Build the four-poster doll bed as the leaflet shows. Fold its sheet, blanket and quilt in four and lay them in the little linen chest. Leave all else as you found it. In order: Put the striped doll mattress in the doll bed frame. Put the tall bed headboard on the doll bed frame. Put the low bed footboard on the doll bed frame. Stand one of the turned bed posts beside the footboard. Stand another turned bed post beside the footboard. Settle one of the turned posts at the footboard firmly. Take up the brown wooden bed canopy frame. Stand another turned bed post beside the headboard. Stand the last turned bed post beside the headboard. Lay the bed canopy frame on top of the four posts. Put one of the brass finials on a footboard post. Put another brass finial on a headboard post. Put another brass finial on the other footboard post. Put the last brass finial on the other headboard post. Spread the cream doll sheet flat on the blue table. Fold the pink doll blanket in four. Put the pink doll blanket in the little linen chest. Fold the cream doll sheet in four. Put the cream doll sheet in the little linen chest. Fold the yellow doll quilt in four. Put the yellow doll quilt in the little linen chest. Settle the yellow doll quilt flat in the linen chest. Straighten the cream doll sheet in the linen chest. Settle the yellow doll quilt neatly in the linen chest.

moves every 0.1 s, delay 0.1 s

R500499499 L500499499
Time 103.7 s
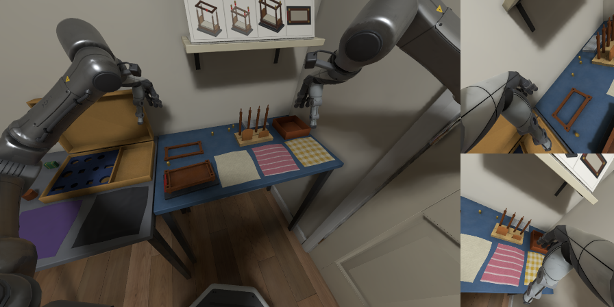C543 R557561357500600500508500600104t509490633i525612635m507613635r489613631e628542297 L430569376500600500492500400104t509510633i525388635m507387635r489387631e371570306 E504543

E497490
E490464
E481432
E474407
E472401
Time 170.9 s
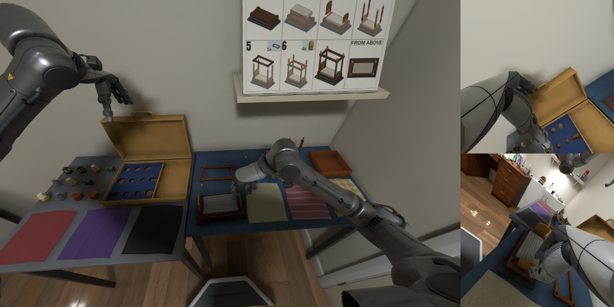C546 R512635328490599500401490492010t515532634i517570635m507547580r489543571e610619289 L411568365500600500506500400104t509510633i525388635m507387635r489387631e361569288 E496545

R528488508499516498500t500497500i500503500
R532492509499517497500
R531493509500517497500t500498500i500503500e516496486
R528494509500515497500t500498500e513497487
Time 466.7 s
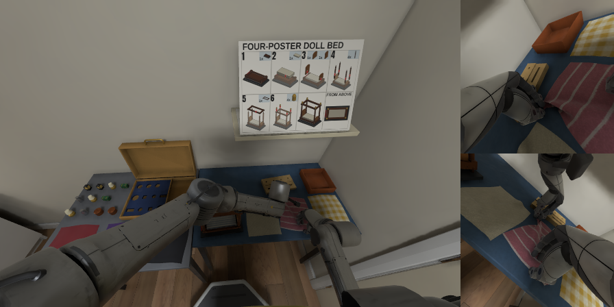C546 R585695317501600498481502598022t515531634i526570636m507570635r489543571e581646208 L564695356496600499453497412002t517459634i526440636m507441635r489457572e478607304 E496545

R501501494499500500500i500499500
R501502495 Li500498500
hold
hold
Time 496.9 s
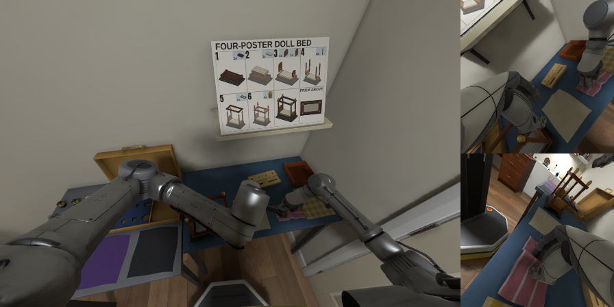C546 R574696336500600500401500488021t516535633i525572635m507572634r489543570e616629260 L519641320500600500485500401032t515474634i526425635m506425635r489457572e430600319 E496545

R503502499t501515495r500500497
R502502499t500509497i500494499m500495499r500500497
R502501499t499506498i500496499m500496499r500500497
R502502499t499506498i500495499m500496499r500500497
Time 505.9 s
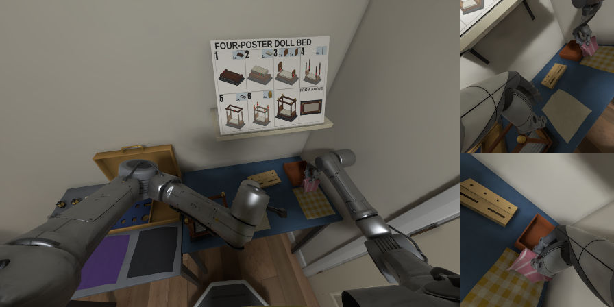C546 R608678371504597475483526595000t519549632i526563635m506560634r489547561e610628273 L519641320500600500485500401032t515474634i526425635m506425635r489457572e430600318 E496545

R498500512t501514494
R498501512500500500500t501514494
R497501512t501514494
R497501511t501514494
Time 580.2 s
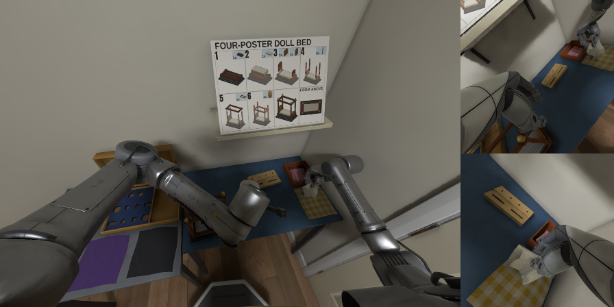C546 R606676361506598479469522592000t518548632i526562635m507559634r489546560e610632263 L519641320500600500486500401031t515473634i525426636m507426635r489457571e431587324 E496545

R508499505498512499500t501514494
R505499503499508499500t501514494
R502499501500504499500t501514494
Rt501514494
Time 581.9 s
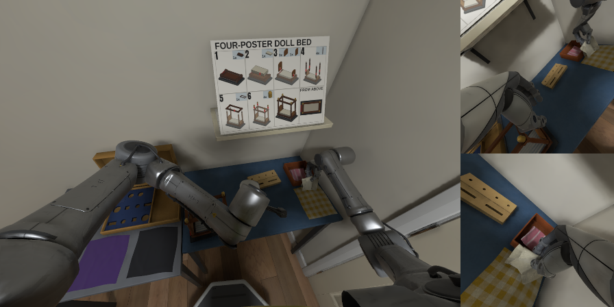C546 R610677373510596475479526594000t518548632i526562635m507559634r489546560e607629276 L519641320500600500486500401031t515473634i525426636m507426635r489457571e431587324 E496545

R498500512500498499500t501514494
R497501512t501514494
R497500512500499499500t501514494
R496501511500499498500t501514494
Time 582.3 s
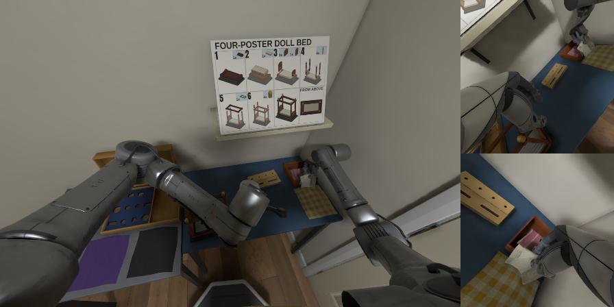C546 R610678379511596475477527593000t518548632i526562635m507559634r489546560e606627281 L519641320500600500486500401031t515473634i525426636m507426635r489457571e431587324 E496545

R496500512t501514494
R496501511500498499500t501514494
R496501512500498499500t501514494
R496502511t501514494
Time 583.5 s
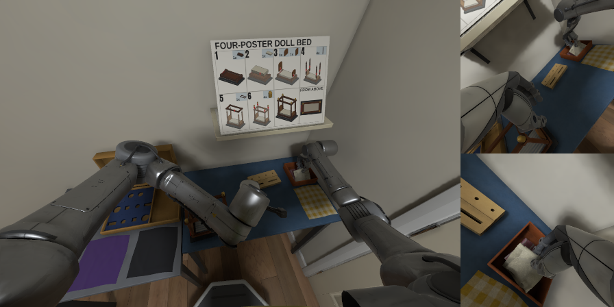C546 R607685393513597478475525594000t518548632i526562635m507559634r489546560e598622294 L519641320500600500486500401031t515473634i525426636m507426635r489457571e431587324 E496545

R498505508506500501500t501514494
R497505507506500501500t501514494
R498504506505500502500t501514494
R498502503503500501500t501514494
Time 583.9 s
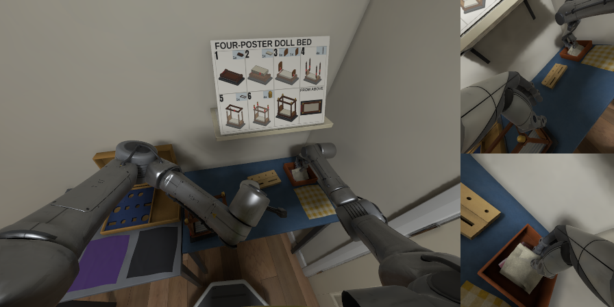C546 R607688396512598485474517595000t518548632i526562635m507559634r489546560e597623295 L519641320500600500486500401031t515473634i525426636m507426635r489457571e431587324 E496545

Rt501514494
Rt501514494
Rt501514494
Rt501514494
Rt501514494
Rt501514494
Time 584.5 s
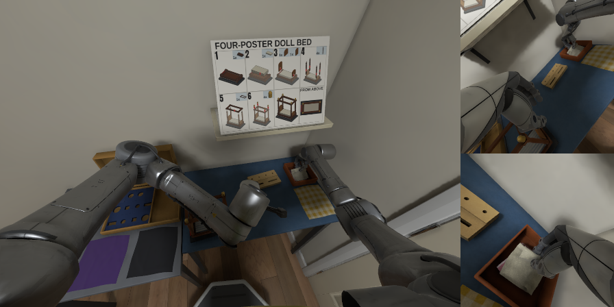C546 R607688397511598486474516595000t518548632i526562635m507559634r489546560e597623295 L519641320500600500486500401031t515473634i525426636m507426635r489457571e431587324 E496545

Rt501514494
Rt501514494
Rt501514494
Rt501514494
Rt501514494
R499498498503500501500t500511495i498491497m499495497r500500501
R499498498507501502500t499503499i499495499m500499499r500498505
R500498498509501504500t498491502i500502500m500506501r500497508
R500498498509502505500t498487503i500505501m501508502r500499506
R500498499508502504500t498488502m500507502r500499506
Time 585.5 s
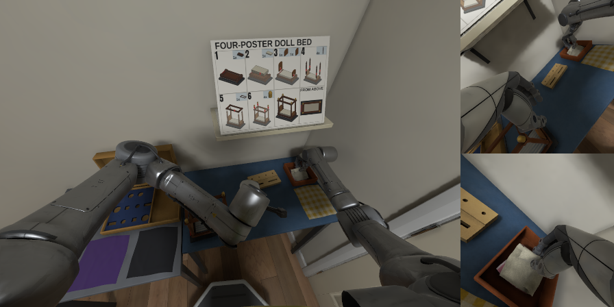C546 R606688397508600495475506597002t517543633i526562635m507562634r489544567e598626289 L519641320500600500486500401031t515473634i525426636m507426635r489457571e431587324 E496545

R499500498506502502500t499494501m500503501
R499498499505502502500t499497500i500502500m500502500
R499498498505502503500i500502500
R499497499t500498500i500503500m500503500
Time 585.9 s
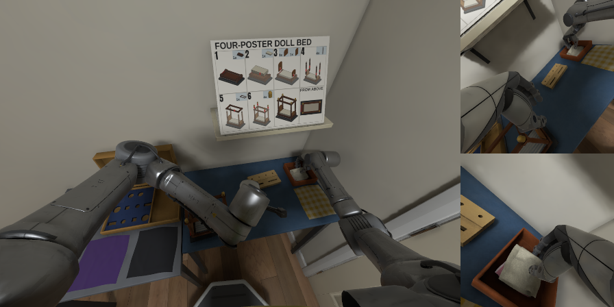C546 R606688398503600504478497597017t516534634i526567636m507567635r489543571e598629285 L519641320500600500486500401031t515473634i525426636m507426635r489457571e431587324 E496545

R499497499502501501500t499495500i500505500m500505500
R499493500t499492500i500508500m500508500
R499489500500501500500
R499483498t500499500i500500499m500501500
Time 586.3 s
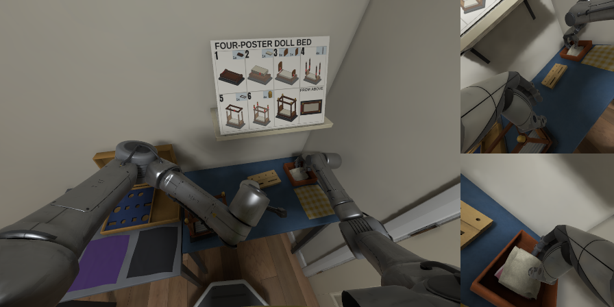C546 R606686398502600506479494598030t515527634i526574636m507574635r489543571e598629284 L519641320500600500486500401031t515473634i525426636m507426635r489457571e431587324 E496545

R498478495500501500500t500501500i500499500m500499500
R498479490499502500500t500498500i500503500m500502500
R496481485
R495485481499501501500t499497500m500503500e501506488
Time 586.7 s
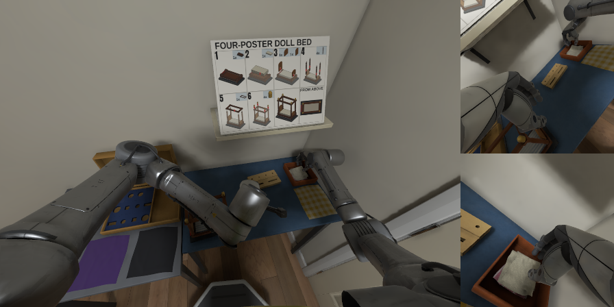C546 R606679396502600505481495598034t515526634i526576636m507576635r489543571e601630281 L519641320500600500486500401031t515473634i525426636m507426635r489457571e431587324 E496545

R496487481499501501500t499496500i500503500m500504500
R497492486
R498495493
hold
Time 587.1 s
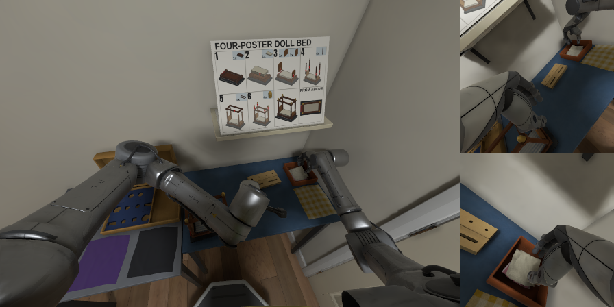C546 R604675389501600505482496598042t514522634i526580636m507580635r489543571e601633276 L519641320500600500486500401031t515473634i525426636m507426635r489457571e431587324 E496545

hold
R499499498499500500500t500501500i500499500m500499500
R499499490
R500499481498500501500t500502500i500498500
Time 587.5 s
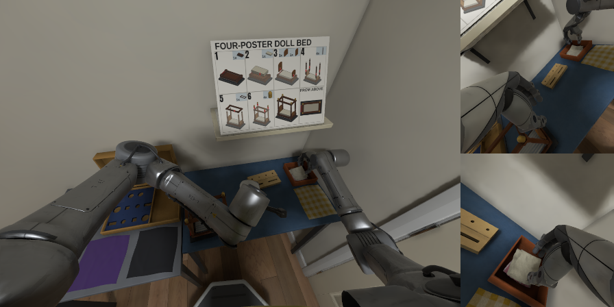C546 R604675389501600504482497598042t514522634i526580636m507580635r489543571e601633275 L519641320500600500486500401031t515473634i525426636m507426635r489457571e431587324 E496545

R501500471498500501500t500504500m500499500
R501500466497500501500t500502500i500498500m500498500
R500502462497500500500t500502500i500498500m500499500
R501504461496500500500t500506499i500496499m500497499r500501499
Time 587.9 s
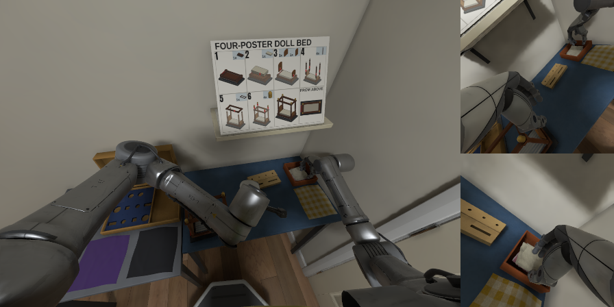C546 R605675377500600501483499598037t514525634i526577636m507578635r489543571e604636264 L519641320500600500486500401031t515473634i525426636m507426635r489457571e431587324 E496545

R501508461t500501500i500499500m500498500r500501500
R501510463497500500500
R501514464497500500500r500500501
R501516464497500500500i500499500m500499500
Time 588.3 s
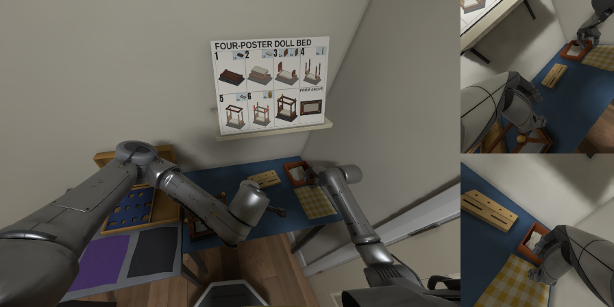C546 R605679362500600497483503598033t515527634i526576636m507576635r489544571e606638251 L519641320500600500486500401031t515473634i525426636m507426635r489457571e431587324 E496545

R501518466497500500500
R501519470m500499500
R501520477
R501520484
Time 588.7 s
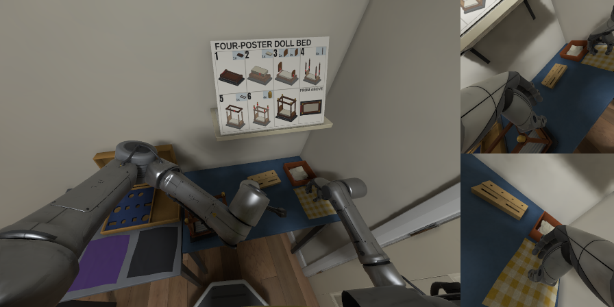C546 R606687349500600494483506598033t515526634i526575635m507575635r489544572e605640240 L519641320500600500486500401031t515473634i525426636m507426635r489457571e431587324 E496545

R501517490
R500512494
R500506496
hold
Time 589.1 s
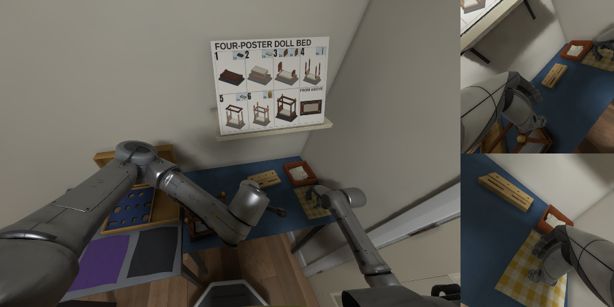C546 R606694345500600494483506598033t515526634i526575635m507575635r489544572e604641237 L519641320500600500486500401031t515473634i525426636m507426635r489457571e431587324 E496545

hold
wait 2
R499500499
hold
R499501499
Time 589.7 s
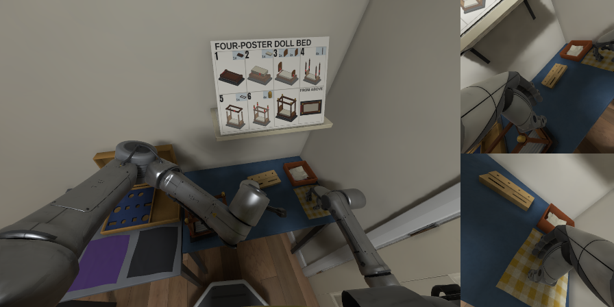C546 R606694345500600494483506598033t515526634i526575635m507575635r489544572e604641237 L519641320500600500486500401031t515473634i525426636m507426635r489457571e431587324 E496545

hold
R499501499
R498501499
R495501498
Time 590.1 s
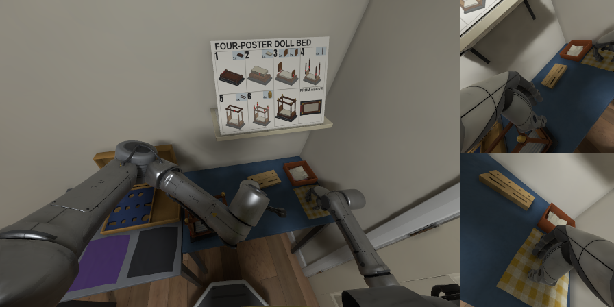C546 R606695345500600494483506598033t515526634i526575635m507575635r489544572e603641237 L519641320500600500486500401031t515473634i525426636m507426635r489457571e431587324 E496545

R492501497
R490500497
R488500497
R487500497
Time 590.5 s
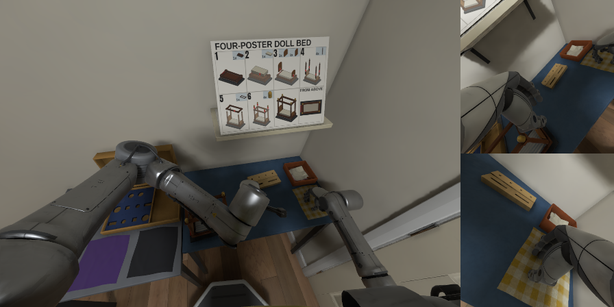C546 R603695345500600494483506598032t515526634i526574635m507575635r489544572e602642237 L519641320500600500486500401031t515473634i525426636m507426635r489457571e431587324 E496545

R486500496i500501500
R484500496
R483500496
R483500496
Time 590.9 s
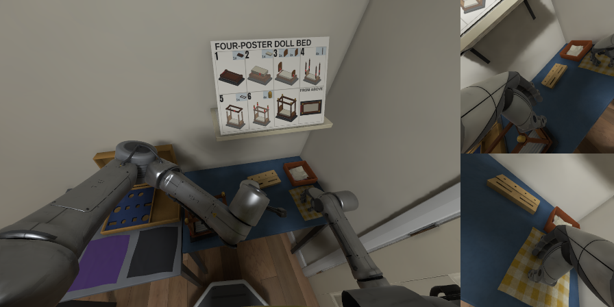C546 R598695344500600494483506598032t515526634i525574635m507575635r489544572e598643235 L519641320500600500486500401031t515473634i525426636m507426635r489457571e431587324 E496545

R482501496
R481501496i500502501
R480500495
R480500495
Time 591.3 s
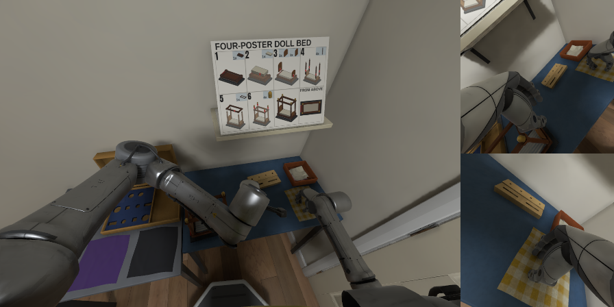C546 R591695343500600494483506598032t515526634i525574635m507575635r489544572e595645234 L519641320500600500486500401031t515473634i525426636m507426635r489457571e431587324 E496545

R480501495
R479501495
R479501494i501501500
R480502495
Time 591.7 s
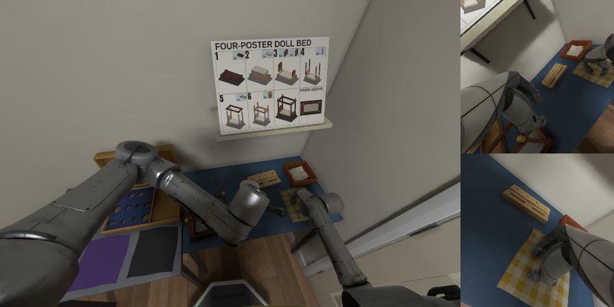C546 R583695342500600494483506598033t515526634i525575636m507575635r489544572e590647233 L519641320500600500486500401031t515473634i525426636m507426635r489457571e431587324 E496545

R480502495
R480501495
R481501495
R481502495
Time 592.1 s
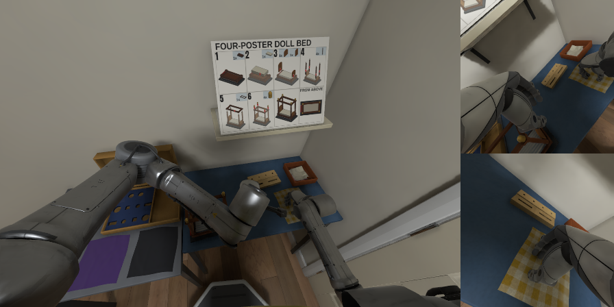C546 R576695340500600494483506598032t515526634i526574635m507575635r489544572e585649232 L519641320500600500486500401031t515473634i525426636m507426635r489457571e431587325 E496545

R482502495i500503501
R483502496
R483502496
R484502496
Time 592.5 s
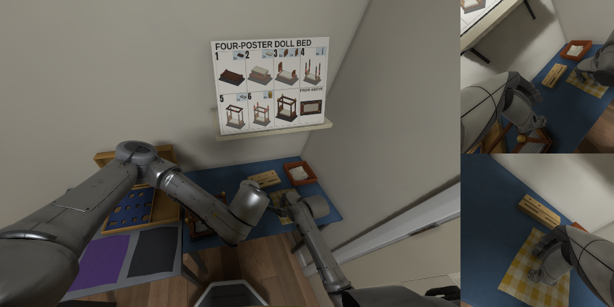C546 R569695339500600494483505598032t515526634i525574635m507575635r489544572e581650231 L519641321500600500486500401031t515473634i525426636m507426635r489457571e431587325 E496545

R486501496i501503500
R488501496
R489502497
R491501497i501502501
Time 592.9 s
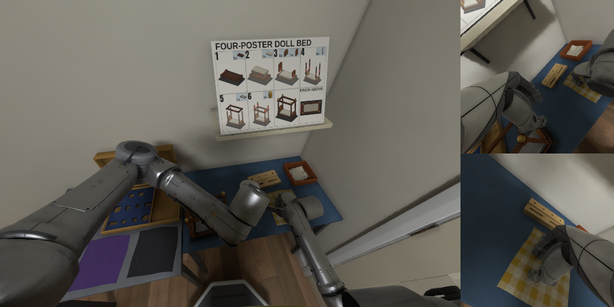C546 R564695338500600494483506598033t515526634i526576635m507575635r489544572e578650230 L519641320500600500486500401031t515473634i525426636m507426635r489457571e431587324 E496545

R493501497
hold
Ri501501500
hold
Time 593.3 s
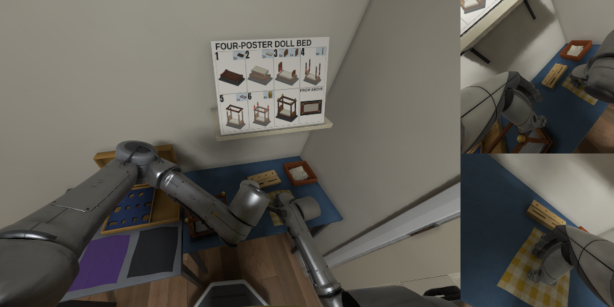C546 R562695338500600494483506598033t515526634i526576635m507575635r489544572e577651230 L519641320500600500486500401031t515473634i525426636m507426635r489457571e431587325 E496545

Ri500501500
R500499499
R502494499i500500501
R506489501 L502501500
R512488505500499501500i499499500 L506505503
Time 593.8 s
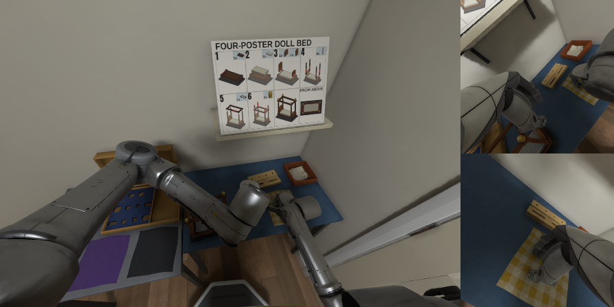C546 R563693338500600494483506598033t515526634i526576636m507575635r489544572e578650230 L519642321500600500486500401031t515473634i525426636m507426635r489457571e432587324 E496545

R518491508501497501500i499499499 L512509506
R522494510501496502500 L518513509
R523497511501497502500 L522516511500499499500
R524498511501497502500 L524519512e519507498
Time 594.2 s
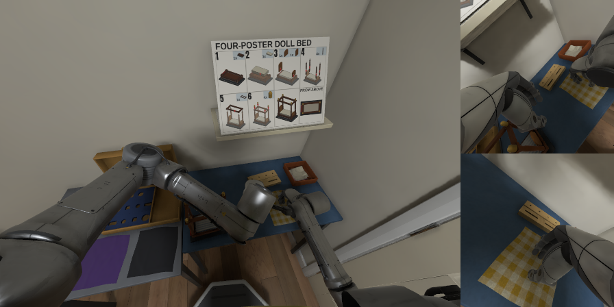C546 R571691342498600495479505598033t515526634i525575635m507575635r489544572e586648234 L526647324500600499487499401031t515473634i525426636m507426635r489457571e437590324 E496545

R524498511502496502500 L524520513e520506498
R523498511502496503500 L524520513501500499500e521508496
R522500509502497502500 L523521513e519509495
R519504507501498501500 L521523513501500498500e518510494
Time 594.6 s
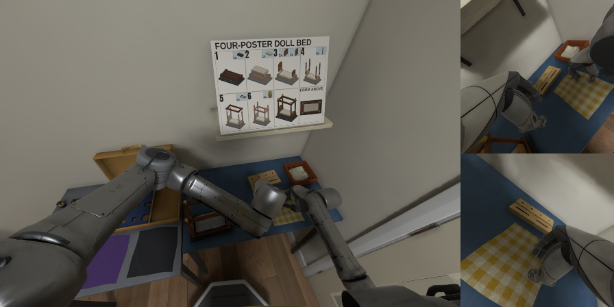C546 R581691346495600497473502596033t515526634i525575635m507575635r489544572e595645237 L536656330501600499487499401031t515473634i525426636m507426635r489457571e446593322 E496545

R514507504501499501500 L519525513500500498500e516511493
R509507502 L517527512500500498500e515512492
R505505500 L515529512500500498500e515513492
L513529512e514513491
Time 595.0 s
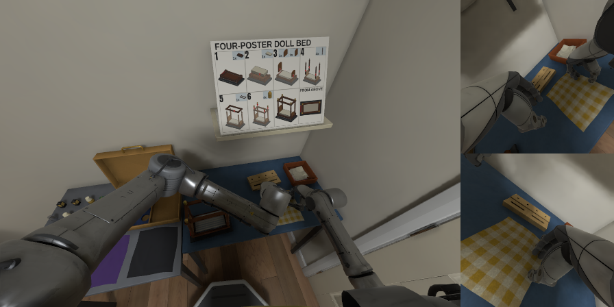C546 R585694348494600497472501596033t515526634i525575635m507575635r489544572e597644238 L544667335502600499487499401031t515473634i525426636m507426635r489457571e452597319 E496545

L513530512500500498500e515514490
L513530512e515514489
R499499499 L512530510500500498500e516515488
L511531509500500498500e517514487
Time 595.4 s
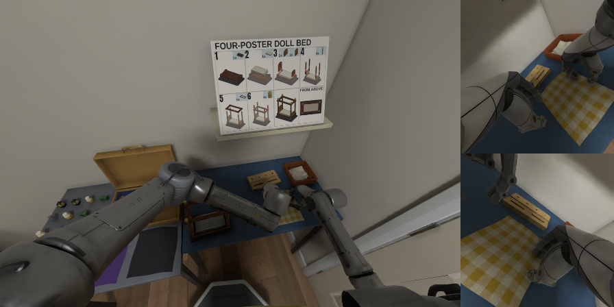C546 R585694348494600498473501596033t515526634i525575635m507575635r489544572e597644238 L550680340504600498487498401031t515473634i525426636m507426635r489457571e459603315 E496545

L509530506e516514487
L506528503e514514487
L504523500e510514487
L501516500e506513488
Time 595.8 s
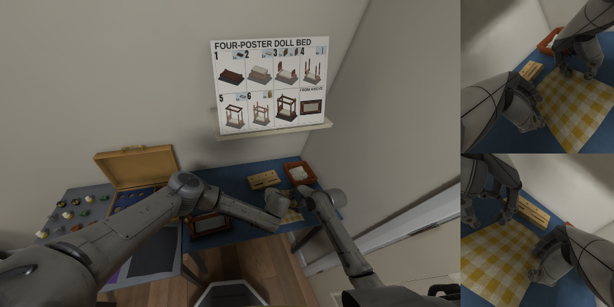C546 R585694348494600498473501596033t515526634i525575635m507575635r489544572e597644238 L553691342504600498487498401031t515473634i525426636m507426635r489457571e464608309 E496545

L500510499e503511491
hold
hold
hold
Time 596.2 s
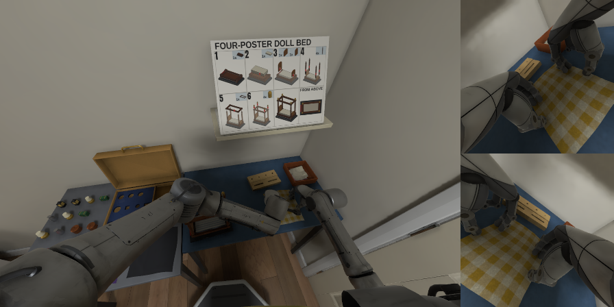C546 R585694348494600498473501596033t515526634i525575635m507575635r489544572e597644238 L553694342505600498487499401031t515473634i525426636m507426635r489457571e464611307 E496545

hold
R499500499 L499500499
R499501499 L499501499
R499503499 L500503499
R499503499 L500503499
R499503499 L500503499
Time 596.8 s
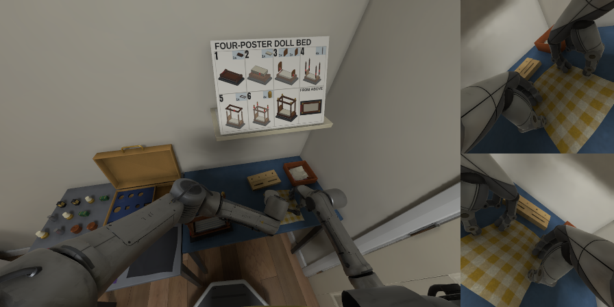C546 R585695348494600497473501596033t515526634i525575635m507575635r489544572e597644238 L553695342505600498487499401031t515473634i525426636m507426635r489457571e465611307 E496545

R499503498 L499504498
L499504498m500499501
Rt500501500m500501501
Ri500501500 L499503498t500498500i500501500
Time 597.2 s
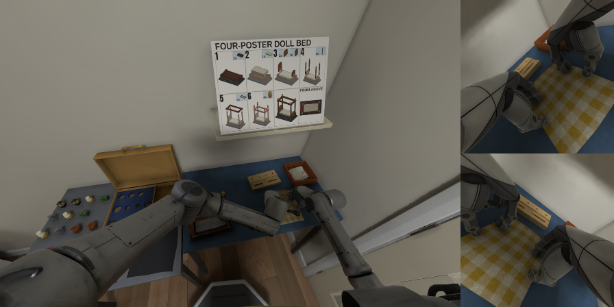C546 R585696348494600498473500596032t515526634i525575635m507574635r489544572e597644239 L554695343505600499487499401031t515473634i525425635m507426635r489457571e466612307 E496545

Rt501509498i500497499m500497499r500500499 Lt501493499i500503499m500501500r500500499
Rt501517495i499492498m500493498r500500497 L499503497t501487497i500506499m500504499r500500497
Rt502522494i499489498m500491498 L499503496t502481495i499509498m500508498
Rt501515495r500500497 L498502496t501482494i499509498m500508498r500500497
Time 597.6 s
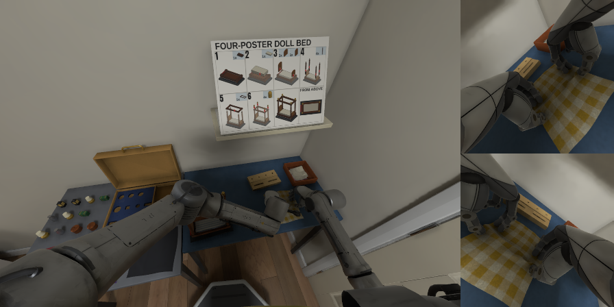C546 R585696348494600498473501596009t518542630i525568633m507567632r489544569e597644238 L554696342505600499487499401013t517460632i525431634m507430633r489457569e465612306 E496545

R500501499t500509498i499494499m500495499r500500497 L498501496t500487496i499508498m500507498r500500497
R500501499t499505499i500495499m499495499r500500497 L498502496t499493498i499507499m500505499r500500497
Rt499504499i500495499r500500497 L498502495t499496499i499506499m500504499r500500497
R500502498t499505498i499494499m500496499r500501497 L498502495t499495499i499507499m500504500r500499497
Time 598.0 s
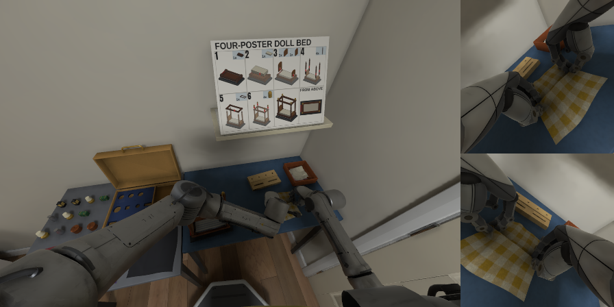C546 R585696348494600498473500596000t519549629i525563633m506562632r489544565e597644238 L553696341505600499487499401000t519450629i525436634m507438632r489456565e465612306 E496545

Rt499506498r500501497 L498503496t499494498r500499497
Rt499506498i499494499m500497500r500501497 L498503496t499493498i499508498m500504499r500499497
R501503499t499507498m500496500 L498504496t499493498r500499498
Rt500508497i499493498r500501498 L498504496t500492497i499509497m500505498r500499499
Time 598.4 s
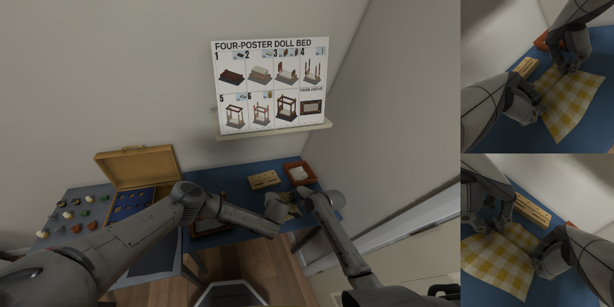C546 R585696348494600498473500596000t519549629i525562634m506560632r489545562e597644239 L554696340505600499487500401000t519450630i525436634m507439632r489455561e465613306 E496545

Rt500509497i499493498m500496499 L498503495t500491496i498510497r500498499
Rt500509497i499493498m500496498r500501499 L498503495t500491496i498510497
Rt500510496i499492498 L498503496t500491496m499506498
R501502498t500510496m500495498 L498503496t500491496
